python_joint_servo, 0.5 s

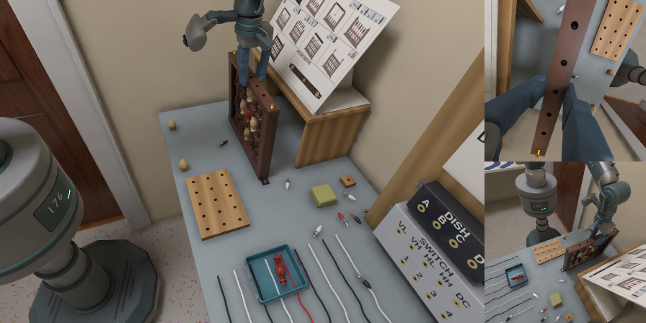R joints -23 46 69 0 65 -83, 654 267 269, -1 -1 -100, -96 -29 1, 31. Torso joints 269. Camera 591 -421 690, 6 67 -74, 100 -6 4
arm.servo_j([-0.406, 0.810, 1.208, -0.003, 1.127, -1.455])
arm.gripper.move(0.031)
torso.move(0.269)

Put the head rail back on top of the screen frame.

arm.servo_j([-0.405, 0.809, 1.209, -0.004, 1.128, -1.455])
arm.gripper.move(0.044)
